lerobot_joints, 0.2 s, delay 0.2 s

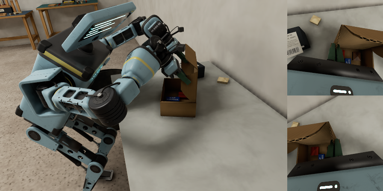R joints 134 32 -74 102 63 -89 61, 636 -120 986, 67 7 -74, 10 -99 -1, 2. L joints 149 33 -93 102 72 -76 67, 634 114 987, 67 -8 -73, -11 -99 0, 3. Torso joints 255. Base. Camera 597 -923 1396, -16 84 -51, 99 15 -7
{"right_j1.pos": 133.8, "right_j2.pos": 32.1, "right_j3.pos": -73.8, "right_j4.pos": 102.4, "right_j5.pos": 62.8, "right_j6.pos": -88.6, "right_j7.pos": 61.2, "right_grip.pos": 2, "left_j1.pos": 148.5, "left_j2.pos": 32.8, "left_j3.pos": -92.7, "left_j4.pos": 102.5, "left_j5.pos": 71.6, "left_j6.pos": -76.5, "left_j7.pos": 66.6, "left_grip.pos": 2, "t1.pos": 254.5, "forward.pos": 0.0, "left.pos": 0.0, "turn_left.pos": 0.0}

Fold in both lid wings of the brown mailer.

{"right_j1.pos": 134.5, "right_j2.pos": 27.3, "right_j3.pos": -76.7, "right_j4.pos": 104.0, "right_j5.pos": 55.1, "right_j6.pos": -96.7, "right_j7.pos": 78.1, "right_grip.pos": 0, "left_j1.pos": 150.0, "left_j2.pos": 26.8, "left_j3.pos": -95.5, "left_j4.pos": 103.4, "left_j5.pos": 66.1, "left_j6.pos": -84.5, "left_j7.pos": 85.2, "left_grip.pos": 4, "t1.pos": 254.8, "forward.pos": 0.0, "left.pos": 0.0, "turn_left.pos": 0.0}
